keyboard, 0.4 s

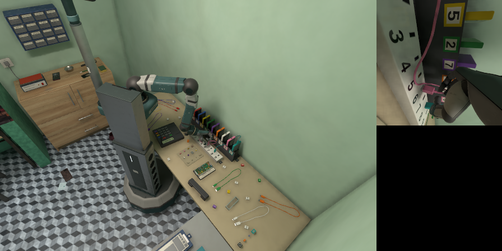R 179 1178 928, 50 64 -59, 81 -11 57, 6, tips 17 32 106, 18 62 108, 7 43 74. Base. Camera 1249, 1 73 69, 100 -1 0

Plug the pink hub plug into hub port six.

> r1 s1 x6 thumb 0 2 0 index 1 -6 0
